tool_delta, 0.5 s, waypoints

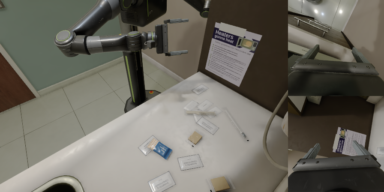R 146 289 630, 100 -1 3, 2 94 -35, 110. L 680 526 1128, 0 100 0, 59 0 81, 110. Camera 616, -6 70 71, 100 8 0

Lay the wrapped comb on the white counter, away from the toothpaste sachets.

R553569460491553594500 L500500500500500500500
